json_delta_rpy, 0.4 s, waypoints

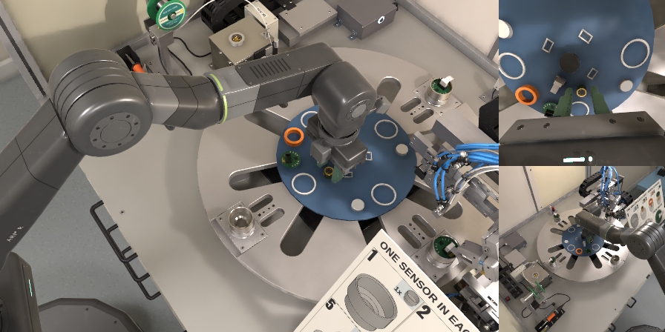R 778 42 30, 0 0 -100, 24 -97 0, 33. Base. Camera 479 -371 877, 16 48 -86, 93 -36 -3

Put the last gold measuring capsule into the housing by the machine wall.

{"arm": {"position": {"x": -0.9, "y": -0.4, "z": 0.0}, "rotation": {"roll": 0.1, "pitch": -0.4, "yaw": 0.0}, "grip": 0.00}, "base": {"forward": 0.1, "left": -0.1, "turn_left": 0.0}}
